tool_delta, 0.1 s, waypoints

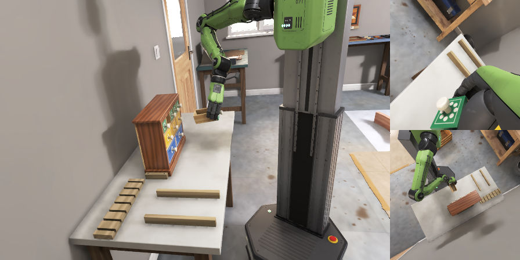R 41 446 1108, -25 95 21, -16 18 -97, 46, tips 15 15 124, 20 76 125, 4 76 125, -12 76 122. Base. Camera 663, -5 42 91, 99 11 0

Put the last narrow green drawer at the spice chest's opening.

R497513500504501500486t500536490i500480495m501489497r500495499 B499500501
